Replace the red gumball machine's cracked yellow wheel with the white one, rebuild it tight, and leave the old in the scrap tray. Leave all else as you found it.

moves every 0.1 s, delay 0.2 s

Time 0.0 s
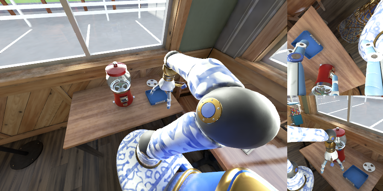C550 R530618349500600500425500434142t500418647i571541647m429541647e532537270 E458549

hold
R500498500
R500492500e500492500
R500485500e500484500
R500479500e500479500
R500475500e500479499
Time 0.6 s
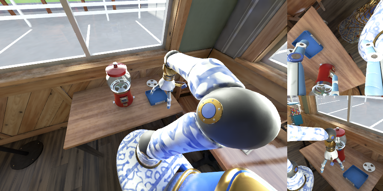C550 R530618349500600500425500434142t500418647i571541647m429541647e532538270 E458549

R500474500e500479499
R500477500e500480500
R500479500e500480500
R500481500e500480501
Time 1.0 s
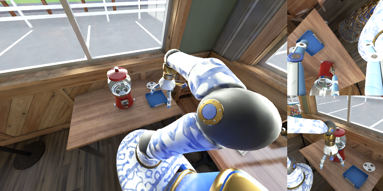C550 R530616349500600500425500434142t500418647i571541647m429541647e532538269 E458549

R500482500e500480501
R500481500e500480500
R500480500e500480500
R500479500e500480500
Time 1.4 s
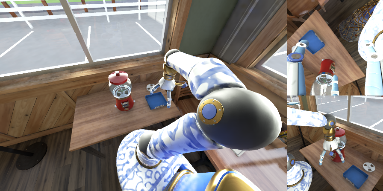C550 R530617349500600500425500434142t500418647i571541647m429541647e532538269 E458549

R500483500e500480501
R500489500e499481502
hold
hold
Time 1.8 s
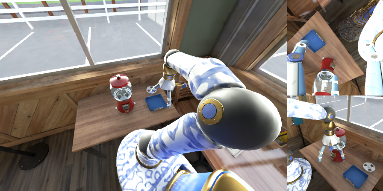C550 R530617349500600500425500434142t500418647i571541647m429541647e532538270 E458549

hold
hold
hold
B500500498
B502502489
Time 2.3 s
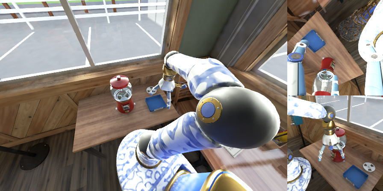C550 R530618349500600500425500434142t500418647i571541647m429541647e532537270 E458549

B505505474
B508508457
B511510445
B513512437
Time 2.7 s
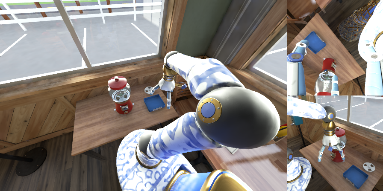C550 R530618349500600500425500434142t500418647i571541647m429541647e532537270 E458549

B513512431
B513512432
B512511437
B510510446
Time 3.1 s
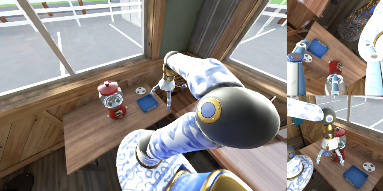C550 R530618349500600500425500434142t500418647i571541647m429541647e533537270 E458549

B508507459
B505505474
hold
hold
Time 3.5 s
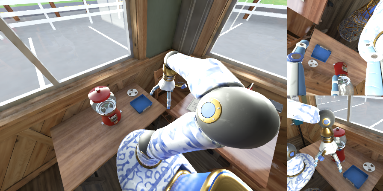C550 R530618349500600500425500434142t500418647i571541647m429541647e533537270 E458549

hold
hold
hold
hold
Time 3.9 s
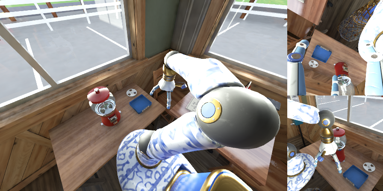C550 R530618349500600500425500434142t500418647i571541647m429541647e532537270 E458549

hold
E510500
E536499
E569498
E597498
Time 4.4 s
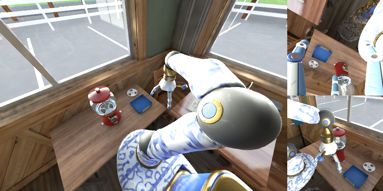C550 R532618348500600500424500436142t500418647i571541647m429541647e533537269 E460549

E608498
E599498
E570498
hold
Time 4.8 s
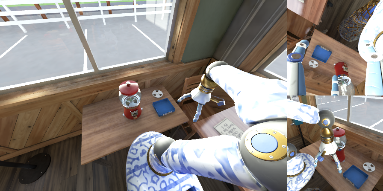C549 R575619325500600500405500470142t500418647i571541647m429541647e545537252 E482549

hold
hold
hold
hold
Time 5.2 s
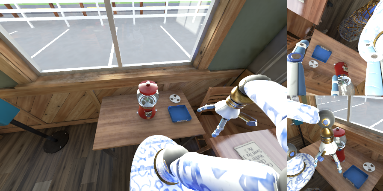C549 R590619309500600500401500488142t500418647i571541647m429541647e548537243 E493549

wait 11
R500498500t500506500i495497500m505497500
R500497500t500512500i490494500m510494500
Rt500511500i490494500m510494500
Rt500509499i491495499m509495499
Rt500506500i491495500m509495500
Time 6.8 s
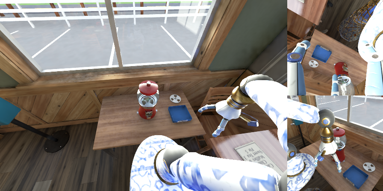C549 R591618309500600500401500488135t500424647i566538647m434538647e548537242 E493549

Rt500505500i490495500m510495500
Rt500506500i490494500m510494500
Rt500507500i490494500m510494500
Rt500508500i490494500m510494500
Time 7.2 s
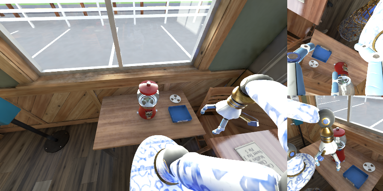C549 R591618309500600500401500488111t500434647i554531647m446531647e548537242 E493549

Rt500508500i490494500m510494500
R500499501500501500500t500508500i490494496m510494496
R500498502500503500500t500508500i490494491m510494491
R500496504501505499500t500509500i490494488m510494488
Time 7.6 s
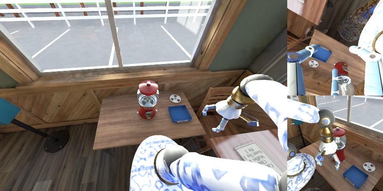C549 R591618309500600500401500488086t500443647i542524647m458524647e548537242 E493549

R499494506501508498500t500510498i491495490m509495490
R499493508500512498500t500512492i496498494m504498494e498498505
R499491511500515498500t500512489i497498497m503498497e498498508
R498489514501518497500t500512489e496497510
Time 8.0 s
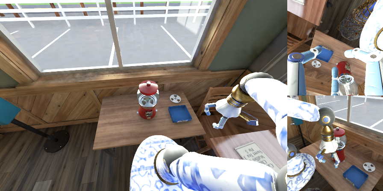C549 R591616310502600500400502496059t500454646i529517635m471517635e547537244 E493549

R496488516501520497500t500511495i494496497m506496497e495496511
R496487518502522497500t500497502i499500500m501500500e494496513
R495486521502525497500t500498499e493496514
R492485523503528497500t500500497e493496515
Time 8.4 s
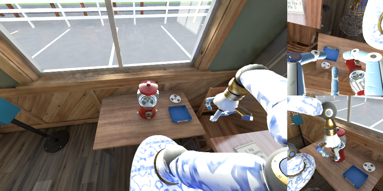C549 R590612315505600500402505519046t500468635i526515633m474515633e545535247 E493549

R490485525504529496500t500506497i493496497m507496497e492496516
R488485527505531496500t500499500i501500500m499500500e491497518
R485485529505533497500t500500499e491497519
R482486530506535498500
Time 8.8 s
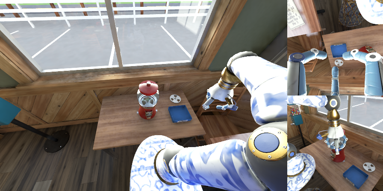C549 R587605326512599501420509560042t500470633i524514632m476514632e542533254 E493549

R480488532507535498500t500501499
R478489533508536499500
R475490533508536499500
R472492533508537500500
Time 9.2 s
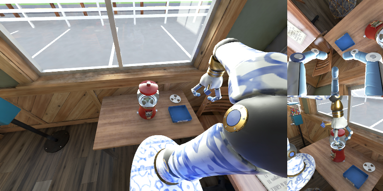C549 R580599340517599502461505592043t500470633i526515632m474515632e537532264 E493549

R469495533509538501500
R467497532509537501500
R466498531509537502500
R464500530509537503500
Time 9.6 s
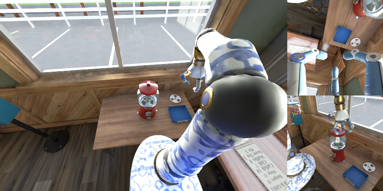C549 R568595354520598503516493598044t500470633i526515632m474515632e533532274 E493549

R462502528508537504500e493505521
R462504526507537504500e495505521
R464505524507536505500e494505520
R462506522506535505500e493506519
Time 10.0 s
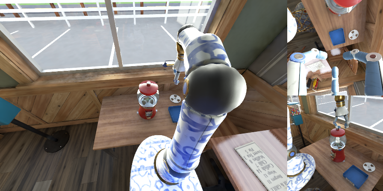C549 R551595368519598505566484573044t500470633i526515632m474515632e528534284 E493549

R463507519505533505500e493507518
R464508517505532506500e493507517
R465508515504531506500e494507516
R467508513502529506500e495507516
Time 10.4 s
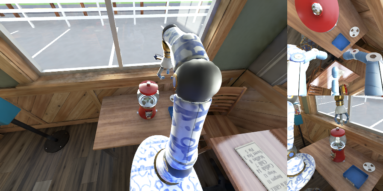C549 R535598377515599504595485528044t500470633i526515632m474515632e525537294 E493549

R470508511502527505500e496506515
R473507509501525505500e496506513
R474506508500523505500e496506512
R477506507500521504500e497506511
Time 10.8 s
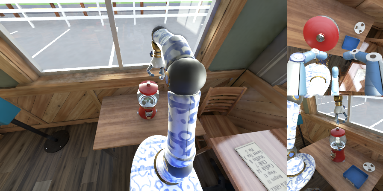C549 R520601384509600503598492484044t500470633i526515632m474515632e522540301 E493549

R480505506500519504500e498505509
R483504504500515503500e498505507
R485504502500512503500e498503506
R488503502499510502500e499503505
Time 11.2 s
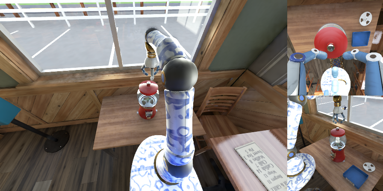C549 R510604387503600501588498453044t500470633i526515632m474515632e521543306 E493549

R492502502499507502500
R496501501500504501500
R499500500500502500500
hold
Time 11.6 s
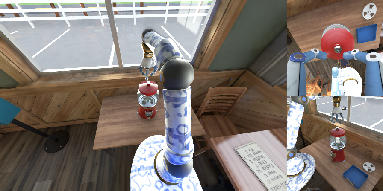C549 R504606388500600500580500440044t500470633i526515632m474515632e520544308 E493549

R500500500
hold
hold
R501504500
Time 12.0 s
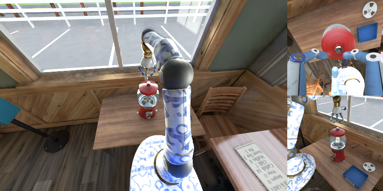C549 R504606388500600500579500438044t500470633i526515632m474515632e520545309 E493549

R502511499
R504518499500501500500
R505522499
R505525499501501501500
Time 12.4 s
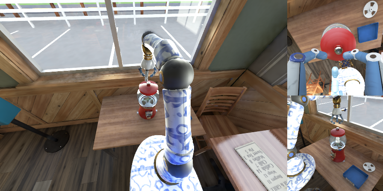C549 R504609388500600500579500438044t500470633i526515632m474515632e520544308 E493549

R505526499501501501500
R504521499500501500500
R503515499
R502508499
